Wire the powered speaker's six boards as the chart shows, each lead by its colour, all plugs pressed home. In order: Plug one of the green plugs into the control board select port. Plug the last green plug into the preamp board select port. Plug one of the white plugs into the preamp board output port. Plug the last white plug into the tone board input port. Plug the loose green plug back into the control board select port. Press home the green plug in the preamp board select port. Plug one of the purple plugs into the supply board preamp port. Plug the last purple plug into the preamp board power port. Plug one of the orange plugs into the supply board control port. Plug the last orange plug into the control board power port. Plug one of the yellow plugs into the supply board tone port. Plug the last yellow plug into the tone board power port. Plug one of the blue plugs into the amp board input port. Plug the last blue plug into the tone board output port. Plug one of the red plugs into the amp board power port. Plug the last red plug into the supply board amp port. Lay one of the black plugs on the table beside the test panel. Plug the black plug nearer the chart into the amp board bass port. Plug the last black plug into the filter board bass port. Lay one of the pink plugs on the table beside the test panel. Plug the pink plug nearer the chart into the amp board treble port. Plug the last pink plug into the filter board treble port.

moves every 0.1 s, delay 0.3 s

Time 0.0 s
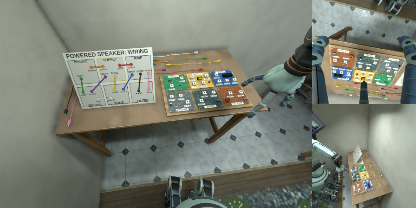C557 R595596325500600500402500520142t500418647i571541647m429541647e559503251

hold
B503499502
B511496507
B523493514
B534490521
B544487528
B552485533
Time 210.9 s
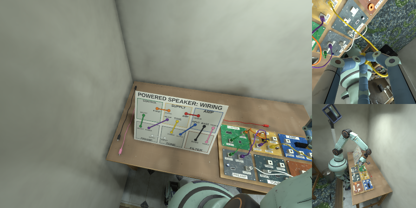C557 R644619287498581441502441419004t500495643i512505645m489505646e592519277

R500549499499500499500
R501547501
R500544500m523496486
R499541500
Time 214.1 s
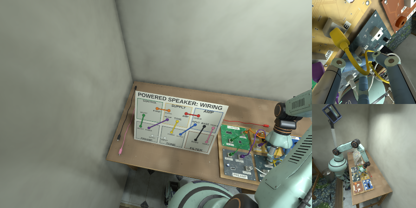C557 R644669286501578437500437422001t500498642i512504645m489504646e609547294

hold
R500505499
hold
hold
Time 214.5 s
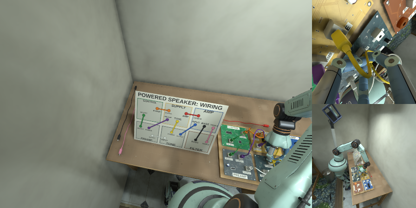C557 R644669287501578437500437422000t500500640i512504646m489504645e609547295

R500502499t500507495i476489483m524488483
R500499499t500496501i487495492m513495492
R499498500t500483505i501504499m498504499
R499497502t500480506i507507501m493508501
R500492505t500482505i507508502m492509502
R501486509t500492502i506507502
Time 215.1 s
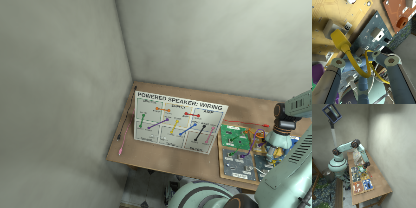C557 R643669286501578437500437422004t500495642i513504645m488503645e608547294

R501478514501500500500i502502500m497502500
R500470518502500500500m500499500
R500461518503500500500i499498500m501499500
R500454517505500500500t500501500
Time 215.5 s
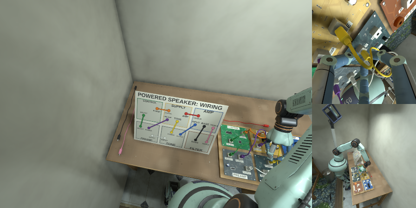C557 R643663290501578438500438422029t500478647i519512647m481512647e606543294

R499450515507499501500
R498449513507496502500
R496455511507491504500
R493464511506485507500
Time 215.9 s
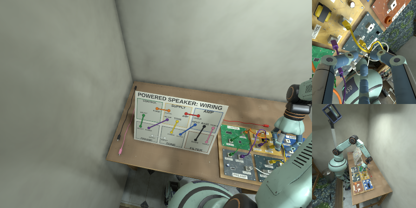C557 R643644298501583444501444417027t500479647i519511647m482511647e599531288

R490475513504478509500
R487484516502472511500
R485490517501468511500
R484493518500466511500
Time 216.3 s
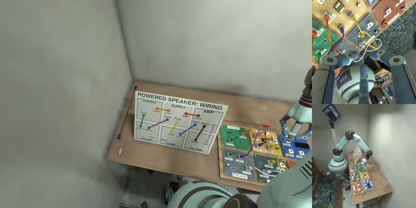C557 R640627304505588453525453415026t500479647i518510647m482511647e590521282

R483494518499465511500
R484496519499465511500
R484497520498464511500
R483498520497465510500
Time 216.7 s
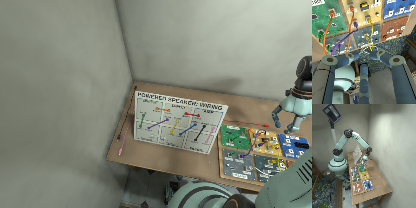C557 R634624312513590458570461440026t500479647i518510647m482511647e584517281

R482499521496465509500
R482499522495465509500
R482499523494464508500
R482500523494465508500
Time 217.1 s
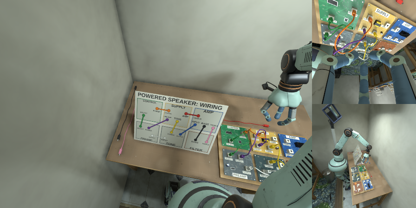C557 R626623321521590463595473488026t500479647i518510647m482511647e578516283

R481500523493465508500
R481500523492465507500
R480501522491465506500
R481501522491465506500
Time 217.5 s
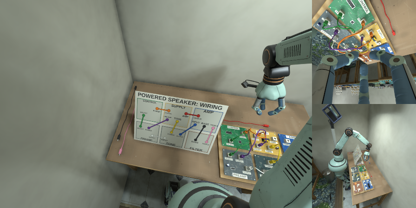C557 R619622331529590467590486542026t500479647i518510647m482511647e573517286

R481501522490465506500
R481501522489465505500
R482501522489466504500
R483500522488466504500
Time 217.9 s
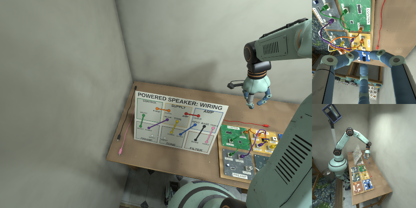C557 R610623341537588472556502583026t500479647i518510647m482511647e568518289

R482500522486466504500
R481501522486466503500
R481506521486467502500
R482511521485467502500
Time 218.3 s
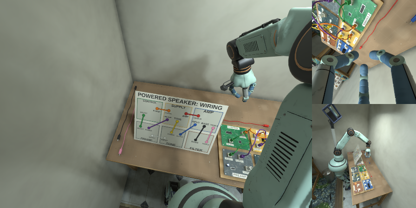C557 R603623351545586477507522597026t500479647i518510647m482511647e563521294

R482521521484468501500
R483530521485469501500
R484540520484470501500
R484547520484471500500
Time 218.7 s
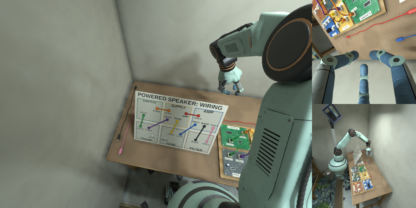C557 R595628361553583482460543581026t500479647i518510647m482511647e558526300

R484550519484472500500
R484548518485474499500
R487546515487479499500
R490546511490483500500
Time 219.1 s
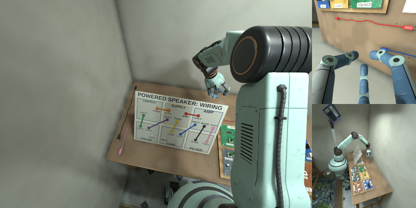C557 R588647369559579486431559543026t500479647i518510647m482511647e553541312

R494539507494489500500
R498529504497494500500
R500519502
R501511499
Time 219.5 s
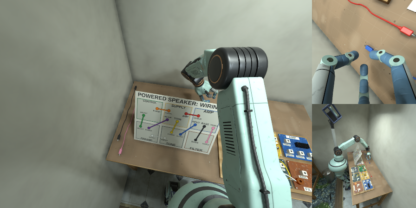C557 R583666375563577489425564514026t500479647i518510647m482511647e549556320

R501506499
R500502500
hold
hold
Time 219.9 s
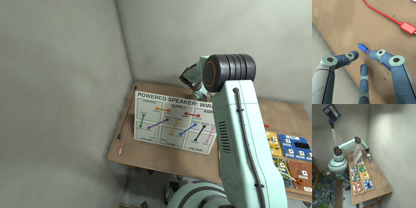C557 R583672375563577490424564512026t500479647i518510647m482511647e548561322

R512505496500497500500
R523510493500494500500
R521512495500494500500
R513512497
R506511498500499500500
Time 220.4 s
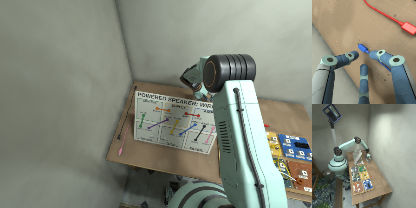C557 R587674374564577492424564509026t500479647i518510647m482511647e551560322

R503509499
hold
hold
Ri501503501
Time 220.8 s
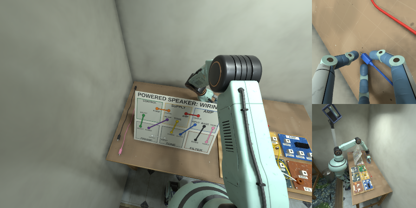C557 R592679373564577495424564506026t500479647i518510647m482510647e553562323

Rm499503501
Rt500506500i496500501m504500501
R501503500i496499500m504499500
R501503501t500506499i495499500m505499500
R501503501t500506499i495499500m505499500
Rt500505500
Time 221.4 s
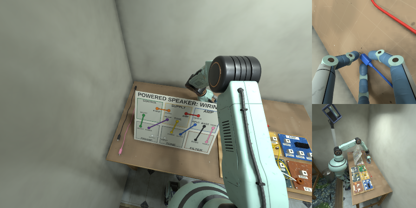C557 R592679373564577495423564506018t500483647i515507646m484507646e553562323

R501502500t500504500i500502500m499502500
Rt500500499i498501500m502501500
Rt500503498i493499498m506499498
R500502500t500505497i490497496m509497496
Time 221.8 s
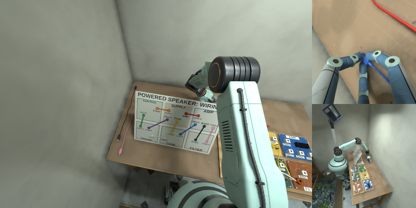C557 R592680373564577495424564506010t500489647i513505646m487506646e553563323

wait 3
R501498500t500508496i486495493m513495493
R503493500t500512493i481492488m518492489
R509485499502501503500i481492488m519492488
R517479498505503507500t500507496i480492488m520492488
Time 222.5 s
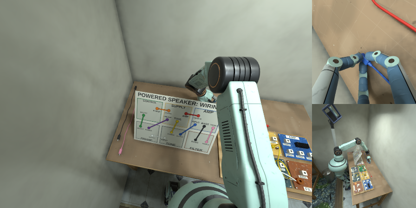C557 R592680373564577495424564506008t500489645i512504646m488505646e553563323

R527474498507506511500t500506497
R536470498508507514500t500505498i480493488
R544466497510509517500m521493488
R549466496511511519500
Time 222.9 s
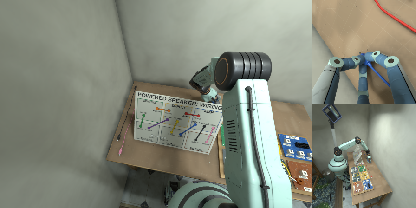C557 R598673373558581497420558511004t500494643i511504646m488504645e560553319

R551466497510512520500
R551466498509512519500
R551466498508512517500i479494488m521494488
R550467496508512516500
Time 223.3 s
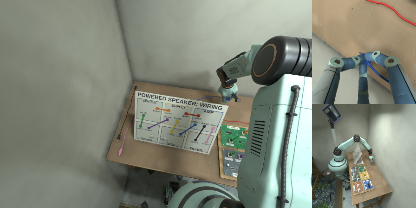C557 R616659372536593503411533531004t500494643i511504646m488504645e577540308

R548467492507513515500
R547466487507513515500t500504498i478494487m522495487
R545466481507513515500
R544467476507513515500i478495487
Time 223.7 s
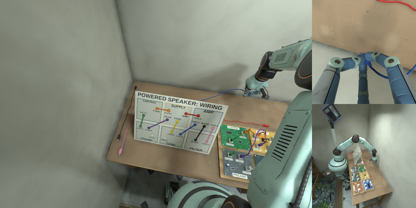C557 R638644370512599511414505550004t500495643i511504646m488504645e593538299

R542468473507513516500m521495488
R541470470506513516500i478496487m521496488
R540471467506513517500t500503499
R538473465505512517500
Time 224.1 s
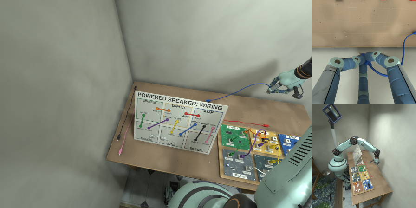C557 R657629362493598521427481566004t500495643i511504646m488504645e606538289

R534482464505509516500t500502499m522496488
R530494462505507516500
R525507458506504514500
R520518455506502513500t500501500
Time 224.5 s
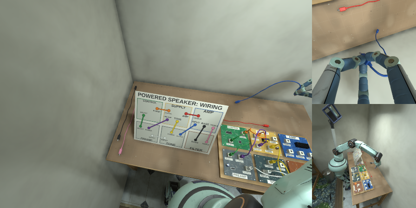C557 R674616347474591532448459575004t500495643i511504646m488505645e620544279

R513526455506501510500m522496487
R507531455506500507500i477496487
R500532455506500503500
R495532456506501499500t500501500m523496487
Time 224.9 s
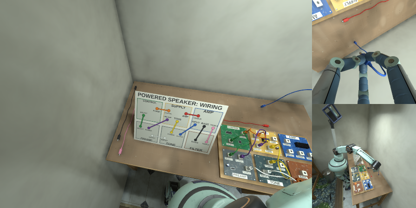C557 R683620329459581542462443573004t500495643i511504646m488505646e631553269

R491532457505502496500
R488532460503503494500i477496486
R488533466502503494500t499500500
R490534473502502494500
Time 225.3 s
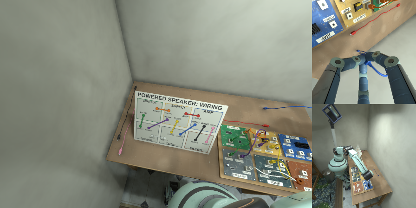C557 R683634310457575550464435567004t500495644i511504646m488505645e633549258

R494535482501501496500
R497535490500500498500t500499500i477497486
R499532496
R500525500
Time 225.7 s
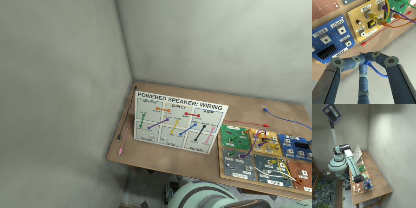C557 R678649296466576555461435566004t500494644i511504646m488505645e633547252

R500517501m524497486
R500511500
R500505500
hold
